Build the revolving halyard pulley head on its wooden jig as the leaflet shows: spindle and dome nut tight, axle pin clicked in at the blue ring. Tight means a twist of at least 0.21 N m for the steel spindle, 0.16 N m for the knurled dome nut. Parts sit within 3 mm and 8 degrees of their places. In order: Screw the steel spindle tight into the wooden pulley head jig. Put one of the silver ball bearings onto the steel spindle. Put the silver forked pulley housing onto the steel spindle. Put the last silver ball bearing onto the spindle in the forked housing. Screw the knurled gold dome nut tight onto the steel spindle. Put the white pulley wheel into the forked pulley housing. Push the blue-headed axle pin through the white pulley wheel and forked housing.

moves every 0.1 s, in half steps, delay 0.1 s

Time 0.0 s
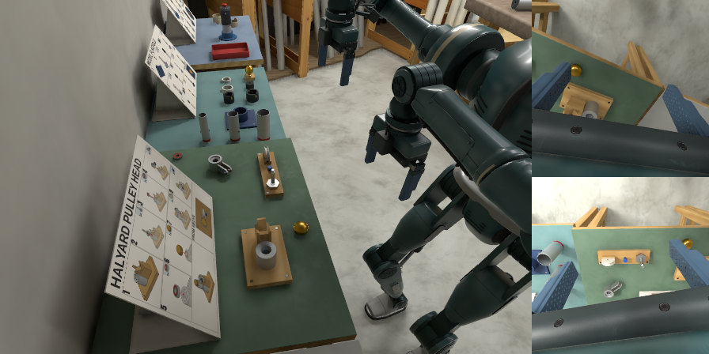C544 R540604455499600500535500406110e581574514 L559623374499600499535500406110e584578305

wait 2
R500502500500502500500
R501504502500504500500
R501506504500508500500
R501508504498512501500e508504504
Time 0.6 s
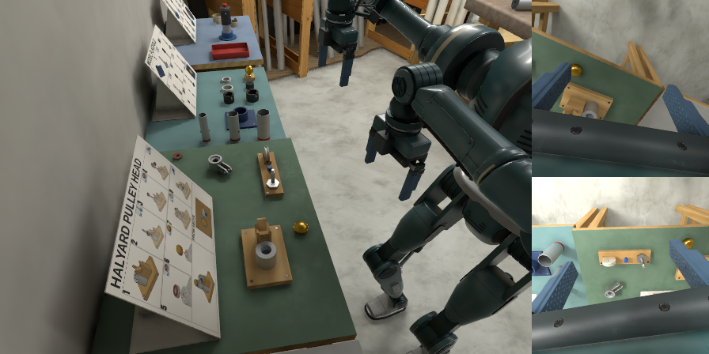C544 R540605456499600500532500405110e581576514 L559623374499600499535500406110e584578305

R501510504497514499500e508506506
R502512506497516499500e505508502
R502516506499520498500e506512506
R503518503497522499500e506514504
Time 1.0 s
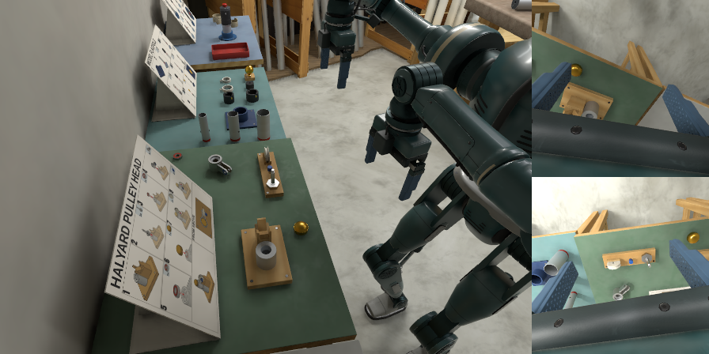C544 R541608457500600498518498402110e583577515 L559623374499600499535500406110e584578305

R504520501497524499500e506518506
R504522501497524499500e506520506
R504524499497524497500e504520505
R504524494497526497500e501520504
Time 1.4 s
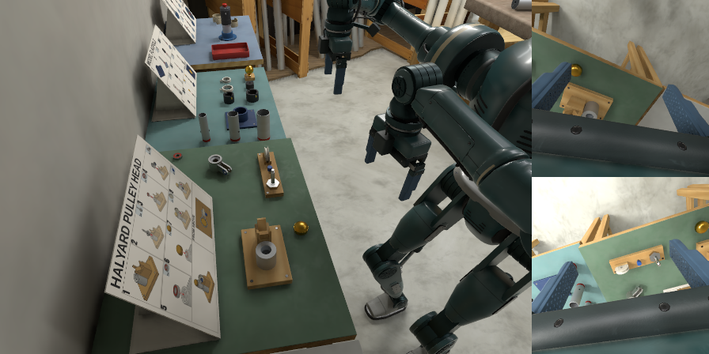C544 R542613457501600496499496400110e584582516 L559623374499600499535500406110e584578305

R505526490497528497500e499520503
R506526487497526497500e496522501
R506526485497526497500e494520500
R506526481496526495500e491520499
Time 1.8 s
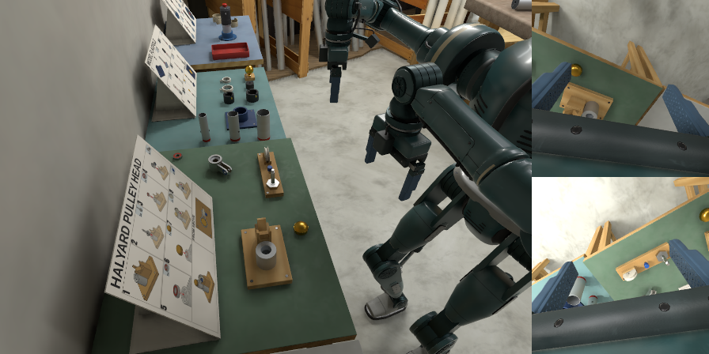C544 R543618454502600493481494402110e583586516 L559623374499600499535500406110e584578305

R505526477497524497500e486518496
R505524477499524496500e487522494
R506522475499524496500e485518494
R507522472499522498500e483512493 Le502498499
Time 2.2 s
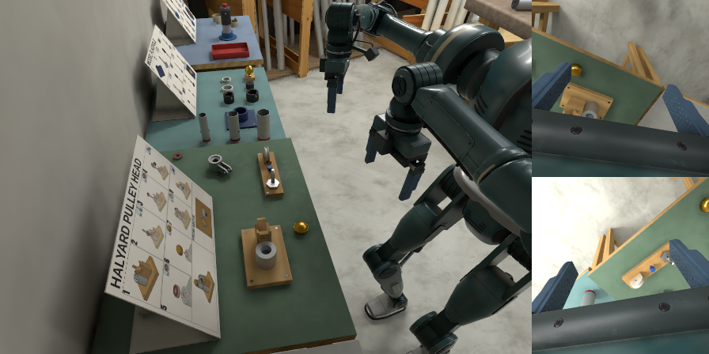C544 R544623449504600491463493407110e580591515 L559623374499600499535500406110e584578305

R507520472501520497500e482506491 Le502500499
R506516475501518497500e480504490 Le502502499
R507516477504518499500e480502490 Le502500499
R507516478504518499500e482500489 Le502500499
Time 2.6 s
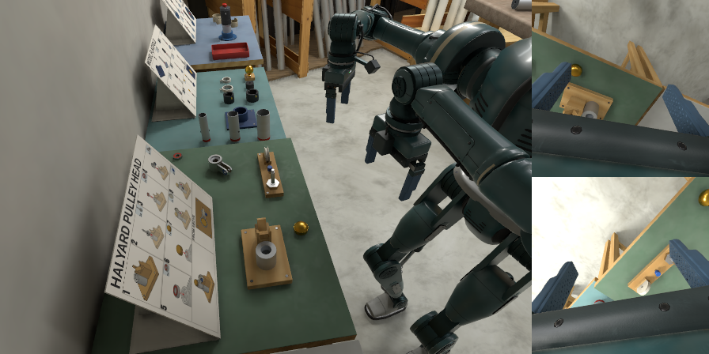C544 R546628443504600492448495415110e576592513 L559623374499600499535500406110e584578304

R508512480504518501500e482496491
R507510483504516501500e484494491 Le501498502
R505510483504514501500e484492491
R504508488504514501500e486490490 Le501498502
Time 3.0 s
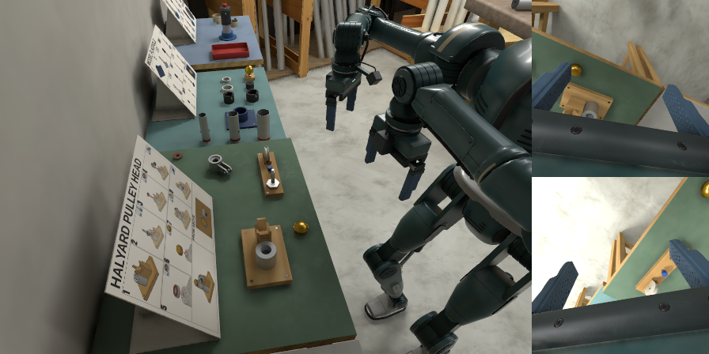C544 R547630439503600495438498421110e572591511 L559623374499600499535500406110e584577305

R505508490505512502500e490488491
R504506492505512502500e491490493
R504506494504510501500
R503504497504508501500
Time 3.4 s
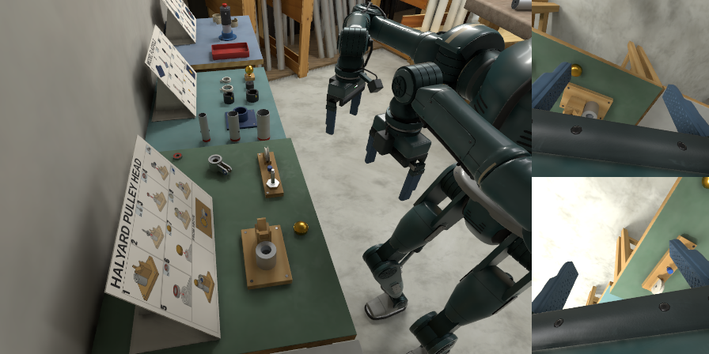C544 R548631438501600498432499426110e570589509 L559623374499600499535500406110e584577305

R501504497503508501500e497494497
R501502497503506501500
R502502499
hold
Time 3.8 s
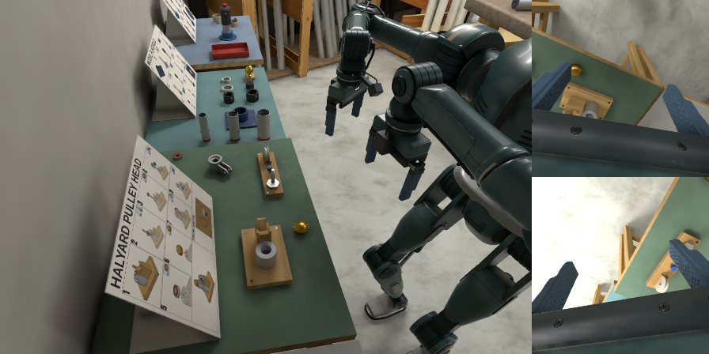C544 R548632437500600500429500429110e569588509 L559623374499600499535500406110e584577304

R500500500500500500500
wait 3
B501499501
B502495504
B503490507
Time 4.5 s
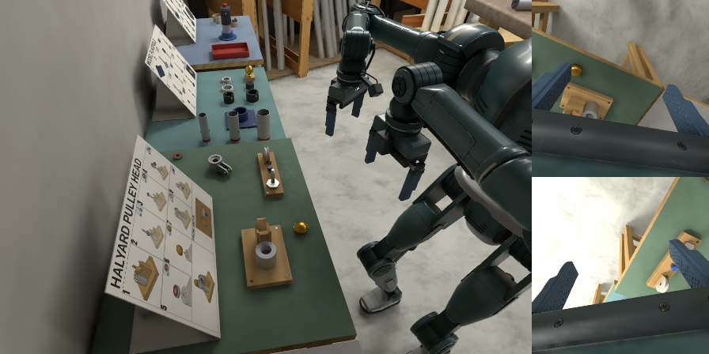C544 R548632437500600500429500429110e567588509 L559623374499600499535500406110e584577305

B505486511
B507482514
B509478517
B511474520
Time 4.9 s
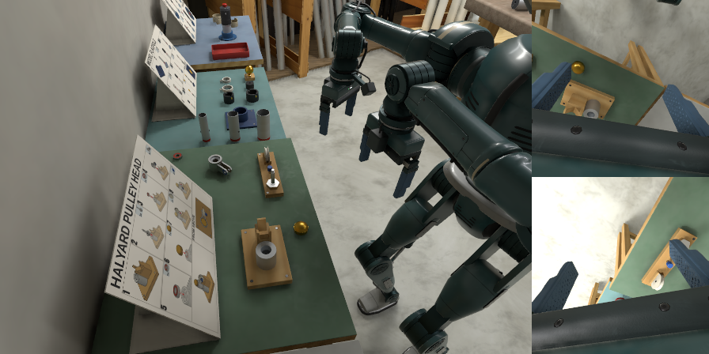C544 R542632439500600500432500427110e557588512 L555623376499600499539500408110e582577308

B512471523
B513468524
B513466526
B514465527
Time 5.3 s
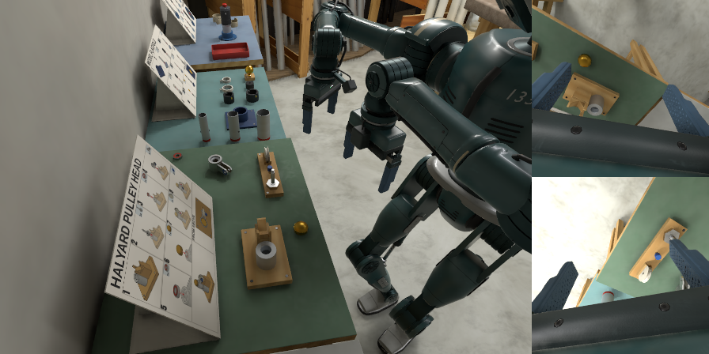C544 R529632442500600500437500422110e539588516 L547623381499600499545500411110e579577315

B515464528
B516463529
B515463529
B515463528
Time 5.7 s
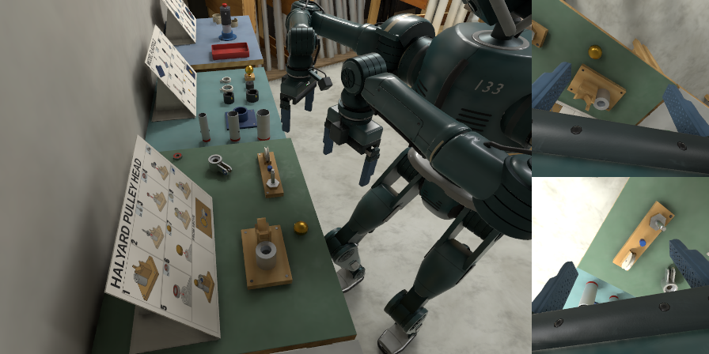C544 R513632444500600500444500417110e517588518 L536623385499600499553500415110e574577322

B514464528
B514466527
B513469524
B512471522
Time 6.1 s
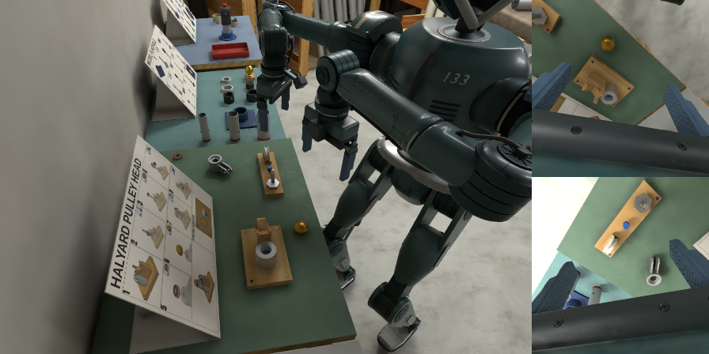C544 R498632445500600500451500413110e496588519 L526623388500600499559500420110e569577328

B510475520
B509478518
B507482514
B505485511
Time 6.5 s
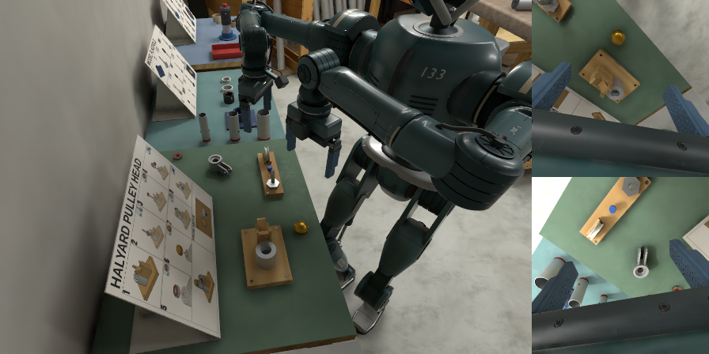C544 R488632445500600500456500410110e483588519 L519623389500600499564500423110e566577332

B504490508
B502494504
hold
hold
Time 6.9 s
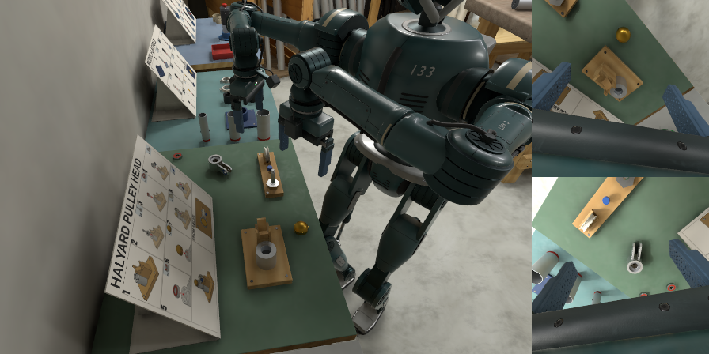C544 R484632445500600500458500409110e479588519 L516623390500600499565500424110e564577333

hold
hold
hold
hold
R505508496500488500460 L511504488
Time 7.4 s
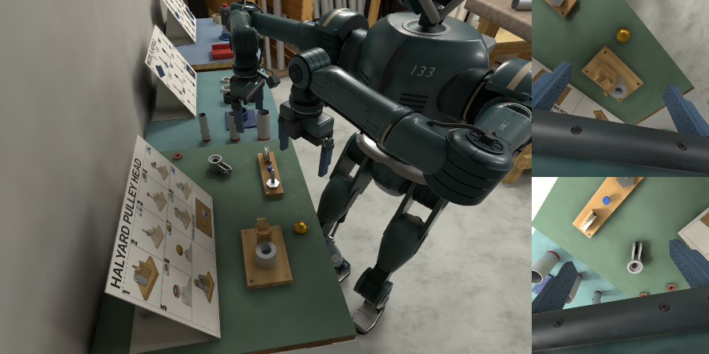C544 R485632445500600500458500409110e479588519 L517623390500600499565500424110e564577333

R511518488500476500460 L524508472
R520532478500458500460 L542512451
R525542474500442500460 L555516434
R530548471500434500460 L563518425
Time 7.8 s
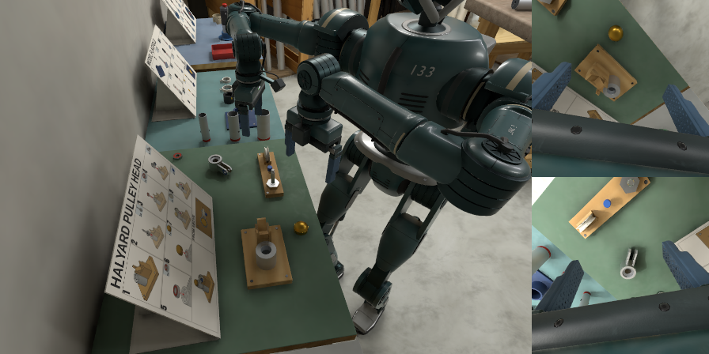C544 R488637442500600500481500402086e476589515 L523625382499600499565500424110e574580325

R529550469500434500460 L565518425
R529550469500434500460 L564518427
R530548471497432499468e481510458 L564518427
R530548471497434499500 L563518425
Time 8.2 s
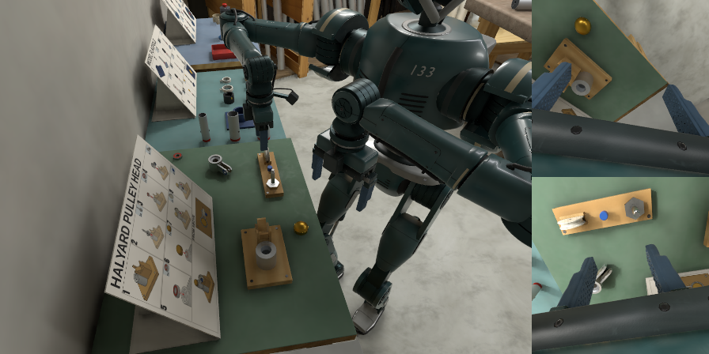C544 R494648435500600501531501405050e471592505 L537629366499600499565500424110e594584314

R528546471500438500500 L565520425
R522536478500452500500 L565520425
R512522485500468500500 L563518425e606508493
R506512494500484500500 L564516427
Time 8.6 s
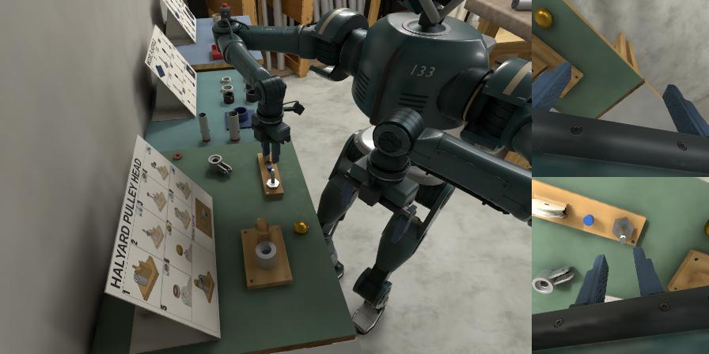C544 R499657430500600500568500427031e468595497 L553634348499600500565500424110e618588311

L561516432
L547514446
L532510464
L515504482
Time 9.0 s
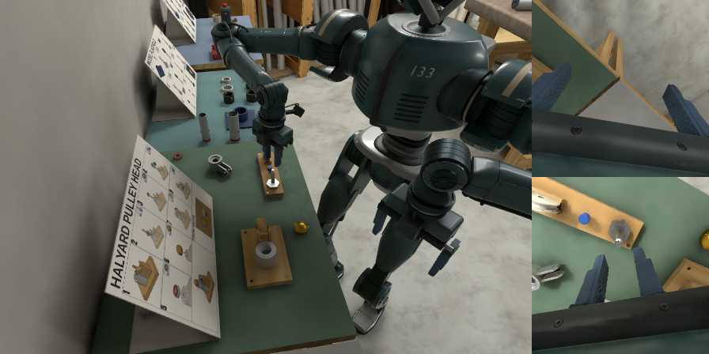C544 R500657429500600500570500429031e468595497 L563636337499600500565500424110e634590312

hold
hold
L500500500
R500502500 L500500500502500499500
